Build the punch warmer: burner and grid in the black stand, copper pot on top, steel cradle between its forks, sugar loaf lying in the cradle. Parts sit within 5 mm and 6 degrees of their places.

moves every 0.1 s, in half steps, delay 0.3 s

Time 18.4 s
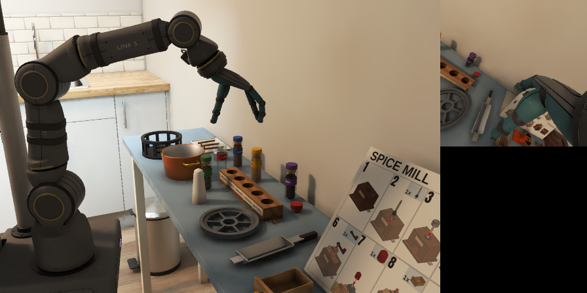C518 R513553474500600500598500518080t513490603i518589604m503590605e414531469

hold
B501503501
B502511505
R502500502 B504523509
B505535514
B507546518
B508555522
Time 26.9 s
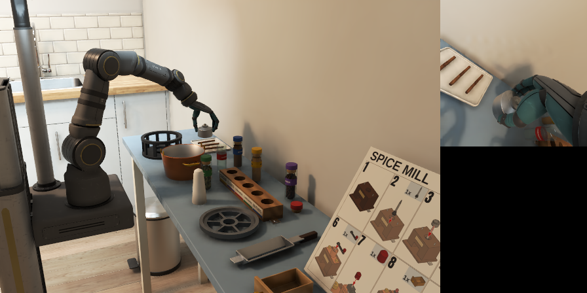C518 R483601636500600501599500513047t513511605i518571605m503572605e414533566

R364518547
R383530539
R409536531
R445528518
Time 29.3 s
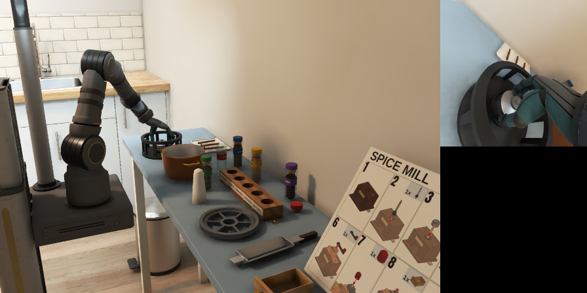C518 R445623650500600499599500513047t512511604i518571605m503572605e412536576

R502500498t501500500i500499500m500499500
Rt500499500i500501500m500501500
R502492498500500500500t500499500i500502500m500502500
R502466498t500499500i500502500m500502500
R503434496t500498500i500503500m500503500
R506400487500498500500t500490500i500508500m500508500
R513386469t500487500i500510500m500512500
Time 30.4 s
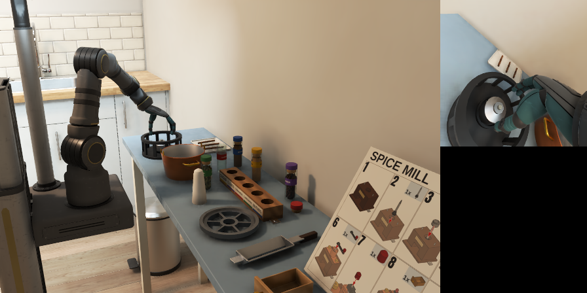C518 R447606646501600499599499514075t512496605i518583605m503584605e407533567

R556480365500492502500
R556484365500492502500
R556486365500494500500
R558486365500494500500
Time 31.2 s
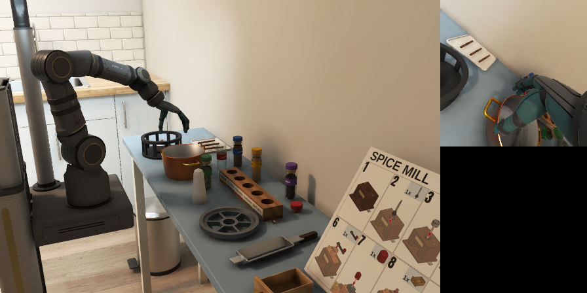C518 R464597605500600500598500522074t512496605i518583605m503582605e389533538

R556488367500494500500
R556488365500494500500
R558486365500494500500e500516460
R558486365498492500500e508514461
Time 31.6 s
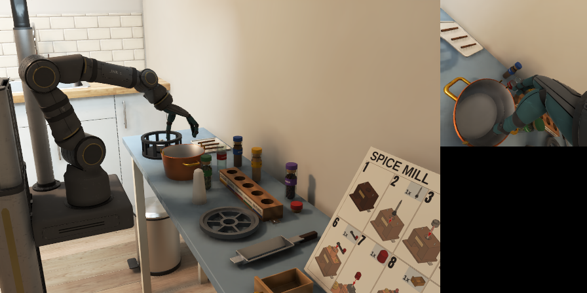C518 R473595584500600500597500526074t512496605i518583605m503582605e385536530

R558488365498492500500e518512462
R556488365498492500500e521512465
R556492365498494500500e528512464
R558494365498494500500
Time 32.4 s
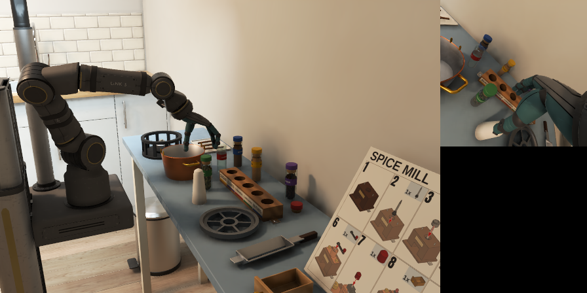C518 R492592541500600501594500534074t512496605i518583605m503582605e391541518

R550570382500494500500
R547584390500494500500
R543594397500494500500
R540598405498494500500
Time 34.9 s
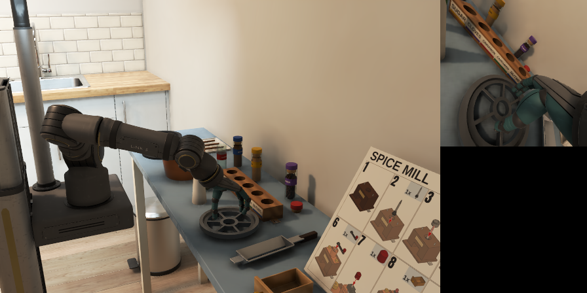C518 R509625500500600500590500543064t512501605i518578605m503578605e410563496

Rt500504500i500495500m500495500
Rt500504500i500495500m500495500
Rt500504500i500495500m500495500
Rt500504500i500495500m500495500
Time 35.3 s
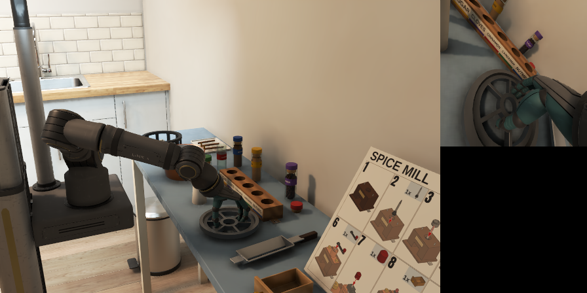C518 R509629500500600500590500543054t512505605i518572605m503572605e411564495

Rt500504500i500495500m500495500
Rt500504500i500495500m500501500
R500500500t500499500i500495500
Ri500498500
Rt501512499i500492499m500493499
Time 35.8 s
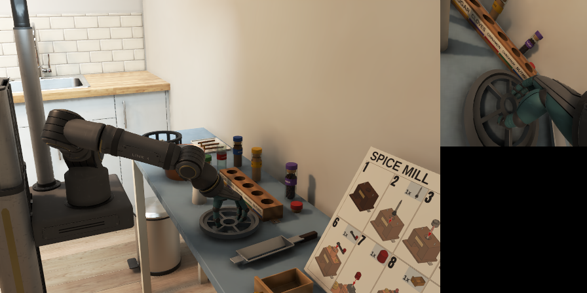C518 R509629500500600500590500543045t513510605i518566606m503568606e411564495

Rt502527495i499484497m500489498
Rt503536489i499477493m500486496
Rm500489497
Rt502532491i500477494m500488497
Rt501525494i500482496m500490498
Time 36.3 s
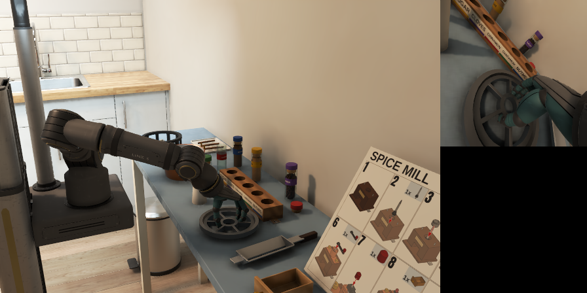C518 R509629500500600500590500543040t513512604i517564605m503565605e411564495

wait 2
R499468504
R499434506
R496394514t501527493i500481495
R493366521500502500500t502531491i500479494m500489497
R490354529t502534489i500476493m500487496
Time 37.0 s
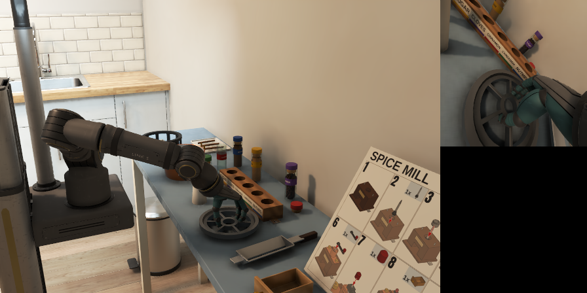C518 R509626500500600500590500543040t513512605i517564605m503565605e410563496

R487350536t503535488
R480362554
R471378575i499476493
R459406599
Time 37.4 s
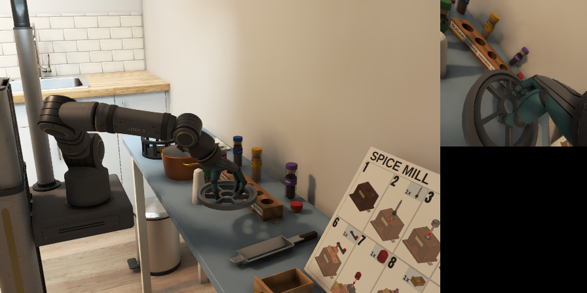C518 R507604504500600500591500542040t512512604i518564605m504565605e407555501

R450438618500502502500
R446472632
R445496638e443472546
R443510639
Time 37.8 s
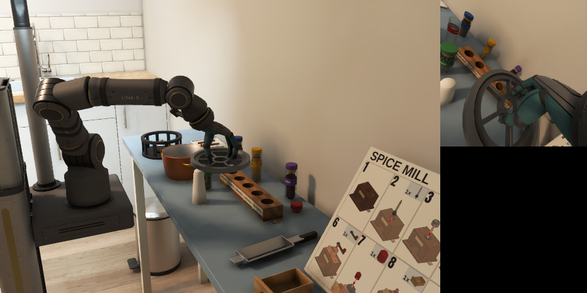C518 R501587517501600500591499542039t512512604i517564605m503565605e401546509

R443514639
R441516639
R443516639502502500500
R443516639
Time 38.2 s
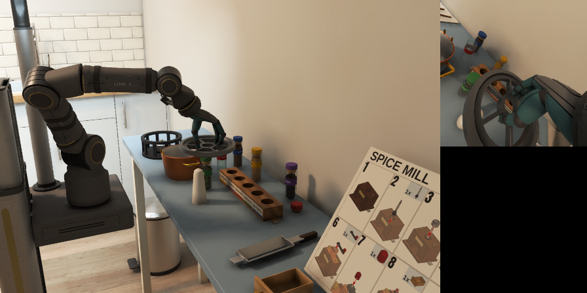C518 R492588539500600500591500541039t512512604i517564605m503565605e392542517

R443516637e478490525
R443516637e486490524
R443514637e494488527
R443514639e499484534
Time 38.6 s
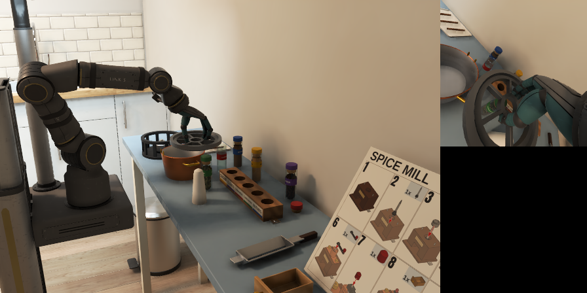C518 R483591562500600500592500540039t512512604i517564605m503565605e386540522

R443514639e506482539
R443514639e514480542
R443514639e519478547
R443512639502502500500e526478554
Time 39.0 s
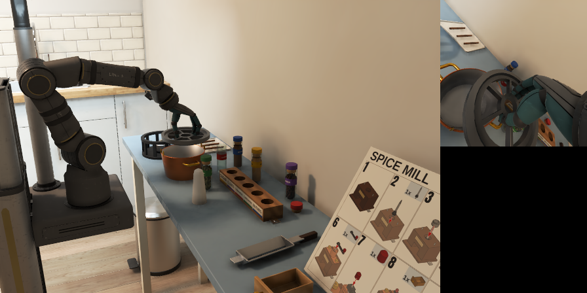C518 R473593584500600500592500540039t512512604i517564605m503565605e386537528

R445512640
R445512640
R443512639
R443512639
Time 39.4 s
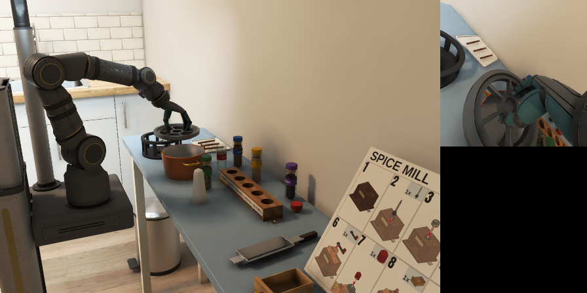C518 R464596606500600500592500539039t512512604i517564605m503565605e389534536

R443514639
R443520637
R446528632502502500500
R456538609
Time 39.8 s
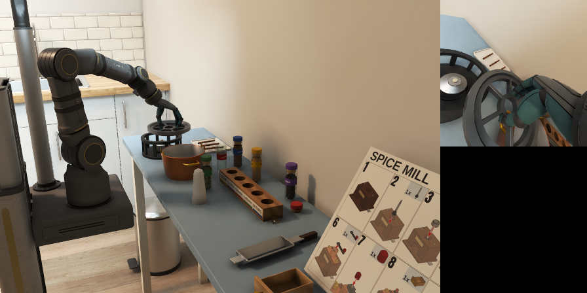C518 R454599628500600500592500539039t512512604i517564605m503565605e396531548

R468542580
R481532546
hold
hold
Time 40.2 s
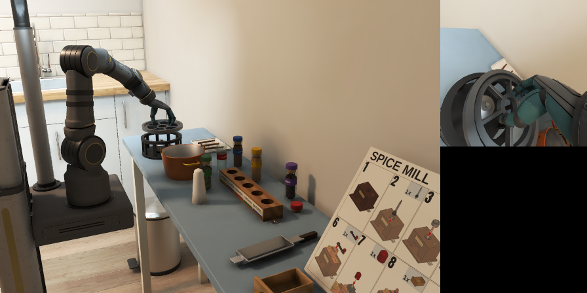C518 R446605647500600500592500538039t512512604i517564605m503565605e405531562

R502498498
hold
hold
R502506498498500498500
R502516498495500495500
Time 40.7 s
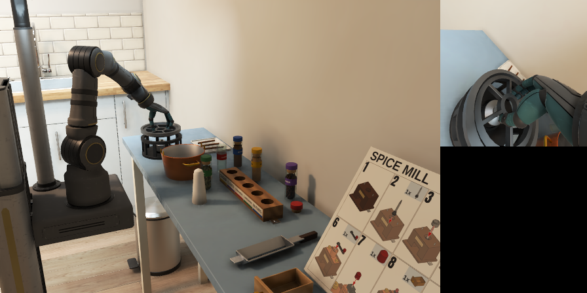C518 R445608650500600501592500538039t512512604i517564605m503565605e407532565

R502522498
R502524498
R502520498
R502518498
hold
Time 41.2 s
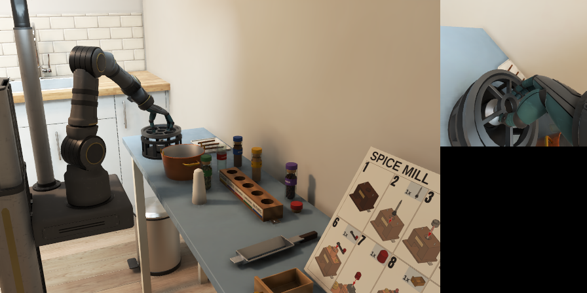C518 R445610649502600498592499538039t512512604i517564605m503565605e408533567

hold
hold
hold
R502500498t501519497i500487498m500493499
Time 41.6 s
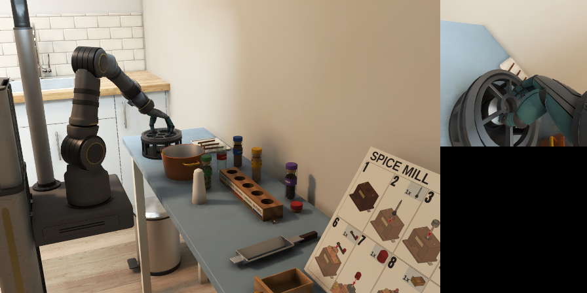C518 R445613649502600498592499538039t512512604i517564605m503565605e408533568

Rt500501500i500499500m500499500
R502498498t500499500i500501500m500501500
R500494498t500499500i500502500m500502500
R500470498500498502500t500499500i500502500m500502500
R505442495t500498500i500502500m500503500
R519424479497492504500t500492500i500508500m500509500
R536424461495486507500t501494500m500507500
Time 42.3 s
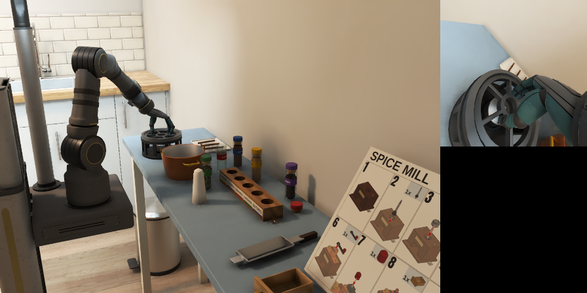C518 R445613649502600498592499538045t512509604i517567605m503567606e408533567

R550444447490476513500t501497500i501505500m500504500
R557462440487468516500
R567476431485462518500t500501500
R574482422485460520500t500501500m500499500
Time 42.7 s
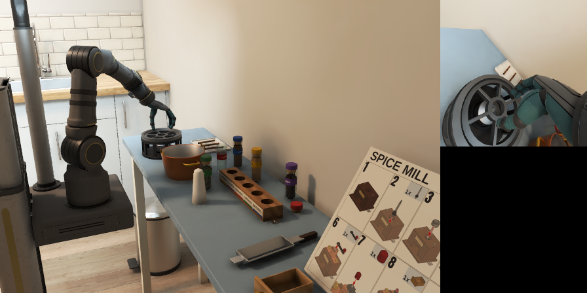C518 R448602646500600496590502543058t512504605i517574605m503574606e405531561

R584486411485460520500
R586488408485458520500
R584490409485458520500
R579494415485458520500
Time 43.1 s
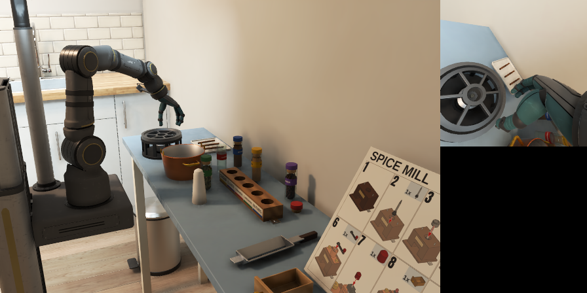C518 R459598635491599487580515559057t513504604i518574605m503574606e404531557

R572500424485462520500
R565508431485464518500
R555522443488470514500
R543532454490476511500
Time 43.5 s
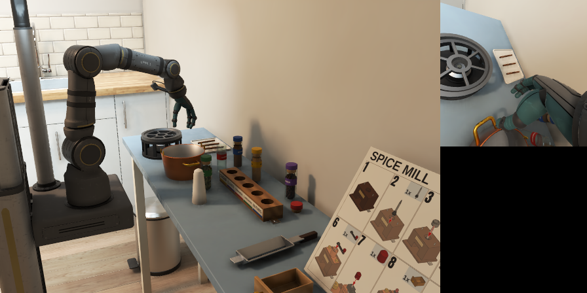C518 R472597620484596477562528573057t513505604i518574605m503574606e409531558

R527528470
R514516484497492504500
hold
hold
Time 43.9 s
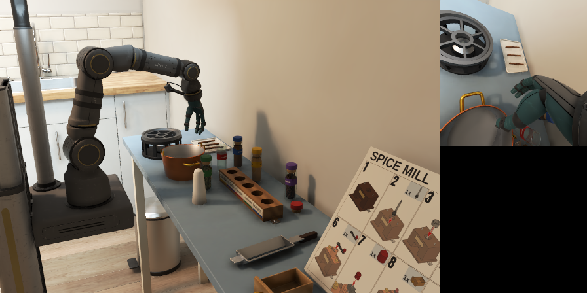C518 R480600611481593467547538580057t513505604i518574605m503574606e416533561

hold
R500500498
R500506498t500505500i500496500m500495500
R500514498
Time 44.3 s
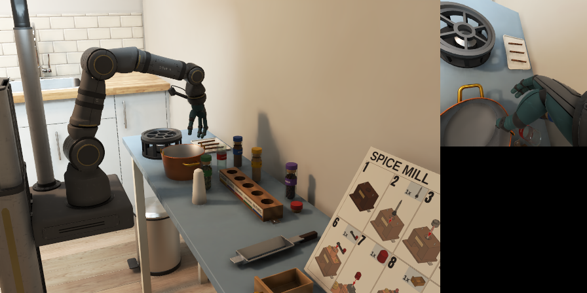C518 R481601610481592466545539580057t513505604i518574605m503574606e417533561

R501524496t500505500i500496500m500495500
R501532496t500505500i500495500m500494500
R499536494t500504500i500495500m500494500
R499538494t500504500i500495500m500494500
R499538494t500504500i500495500m500494500
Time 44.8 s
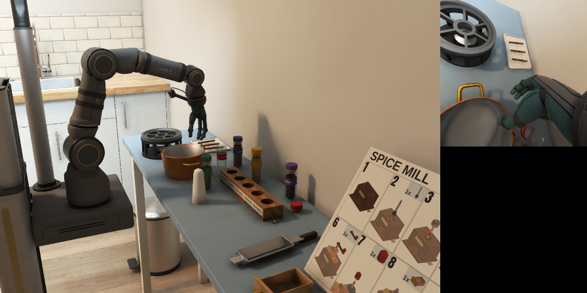C518 R481604610481592466545539580046t513510604i518569605m503568606e417533561

R499540496t500504500i500495500m500494500
R499540496t500504500i500495500m500494500
R499542496t500504500i500494500m500494500
R499542494t500504500i500494500m500494500
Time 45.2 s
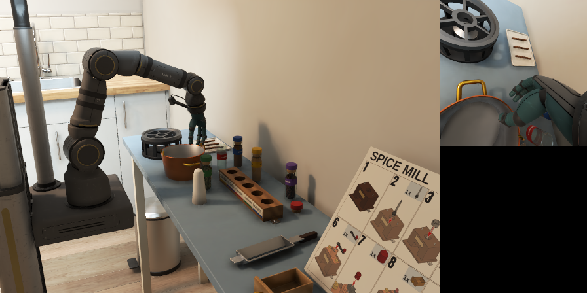C518 R481611609481592466545539580034t513515605i518563605m503560606e418533562

R497540493t500504500i500494500m500494500
R497536493t500505500i500494500m500494499
R499530496t500505500i500494500m500494499
R499524496t500505500i500494500m500494500
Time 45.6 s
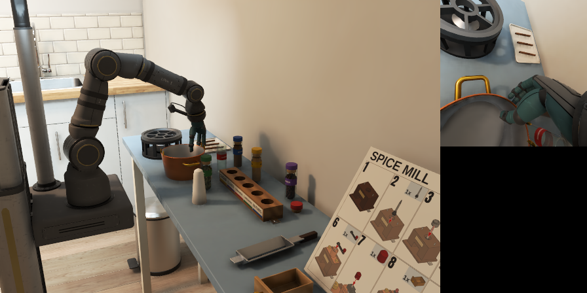C518 R480617608481592466545539580022t513519605i518556606m503553606e419534563

R500520498t499505500i500494500m500495500
R500514498t499505500i500494500m500495500
Rt500505500i500493500m500496500
Rt500506500
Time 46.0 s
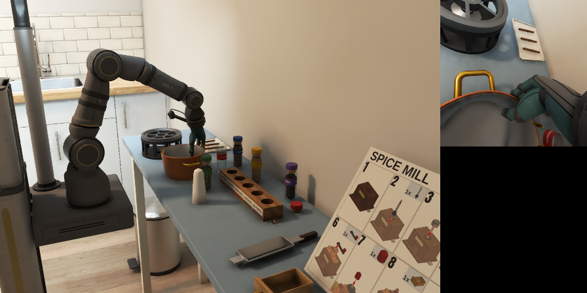C518 R480622608481592466545539580010t513525605i518549606m503546606e420534563

Rt500506500m500499500
R500500498t501507498i499494498m500497498
Rt502521491i498485493m501491495
Rt505532481i497477486m501487492
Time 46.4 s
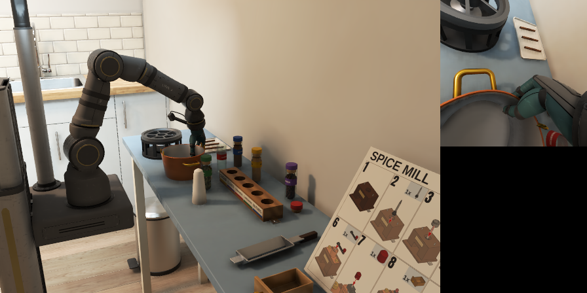C518 R480623607481592467545539581001t513530605i518543606m503543606e421534563

Rt505534478i497475484m501486491
Rt505535479i497475485m500485491
Ri497476486
hold
Rt506535479
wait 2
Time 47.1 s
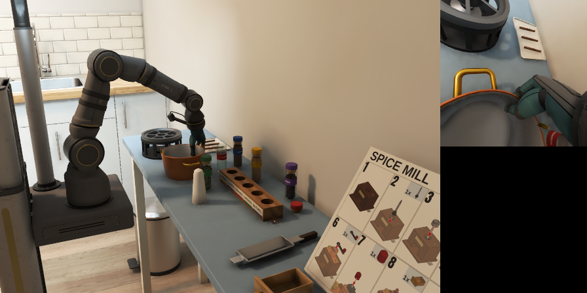C518 R480623607481593467545538581000t512532604i518541605m504542605e420534563

hold
hold
R501500496
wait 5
R499474504498504502500
R499446510498508502500
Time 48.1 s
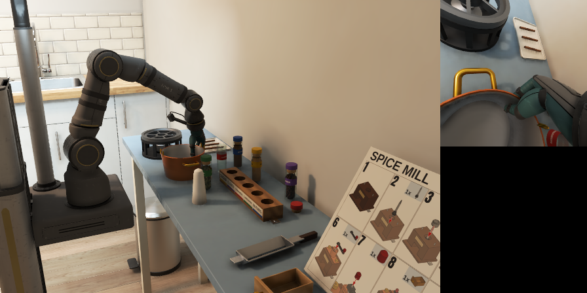C518 R480623607481593467545538581000t512531604i518540605m504541605e420534563

R495416521498520500500
R489398531498532500500
R486388542498542500500
R483390548498546502500
R479404558498548502500
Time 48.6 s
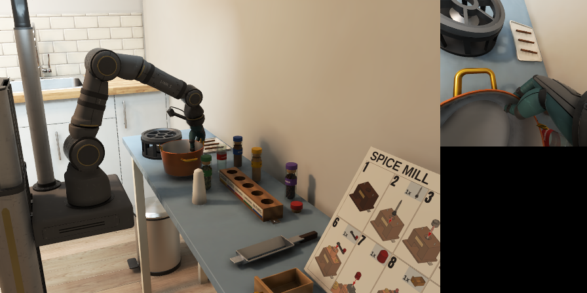C518 R479615609479593468550538578000t512532604i518541605m504542605e417533562

R476420567500548502500
R473444573500546502500
R471464577500546502500
R468484580500546502500
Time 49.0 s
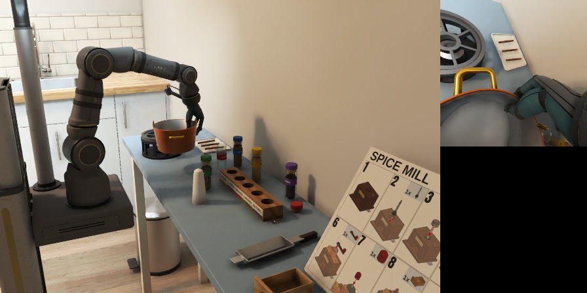C518 R476599617472593474568538563000t512532604i518541605m504542605e414532562

R467496584500548502500
R464510592500548502500
R464518596500548502500
R465522590500542502500
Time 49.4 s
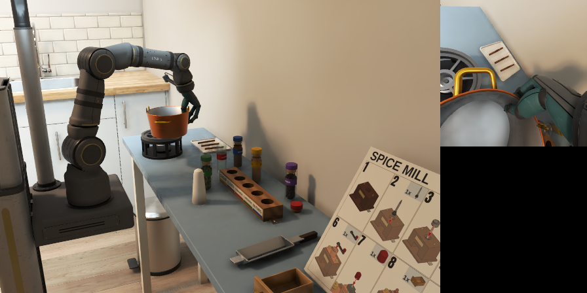C518 R471594630467593483582537544000t512532604i518541605m504542605e415534566

R471520577500536502500
R480512552502524502500
hold
hold
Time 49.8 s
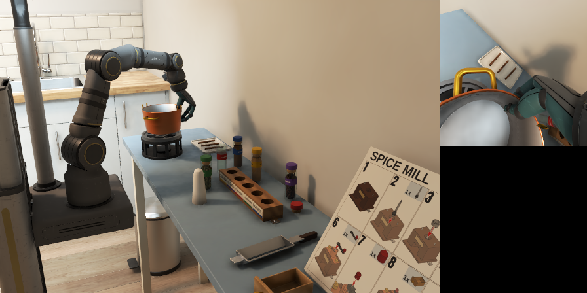C518 R465597645464593491590537522000t512532604i518541605m504541605e418537575

R500496498
hold
R500496498499500504500
hold
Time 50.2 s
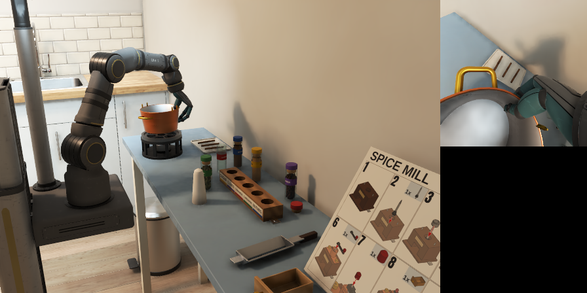C518 R463598650464593495592537515000t513532604i518541605m504541605e418538578

hold
R501496496499500504500
R503502496499502506500
R503512496501504508500
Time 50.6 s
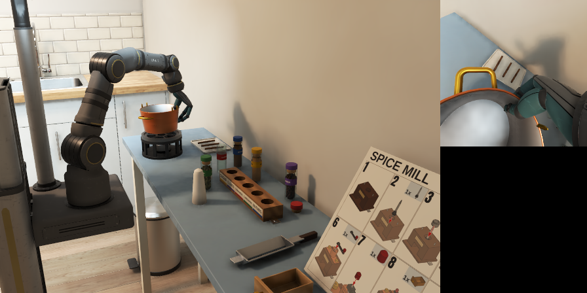C518 R463598651463593495592537515000t513532604i518541605m504541605e418538578

R504520499501504510500
R504524499
R502522498
R500520498
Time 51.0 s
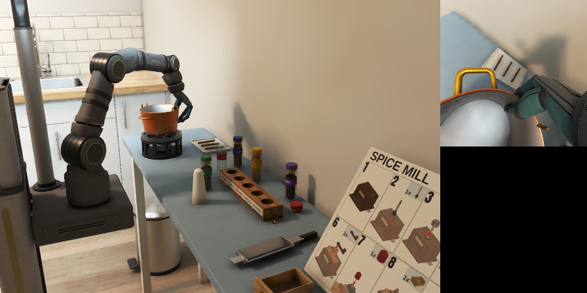C518 R463600650461592495591539514000t513532604i518541605m504541605e419539578

R500514498
R500508498
hold
hold
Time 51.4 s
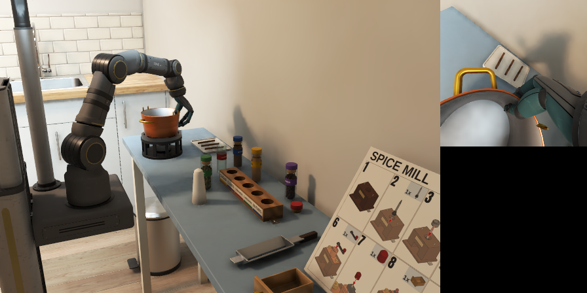C518 R463604651460591496590541513000t513532604i518541605m504541605e420539579

hold
R502504498500500500500t504528486i498482491m501489494
R500502498t501510497i499494498m500496498
Rt500499500i500501500m500501500
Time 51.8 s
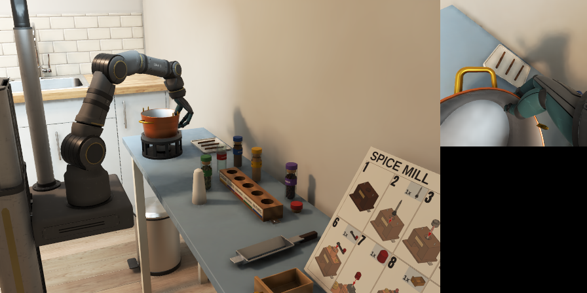C518 R463604651460591496590541513000t513531604i518541605m504541605e420539579

R503494496i500502500m501502500
R507468497t500499499i500502500m501503500
R510434497t500499499i500505501m500503500
R517396494500502500500t500496500i500509500m500508500
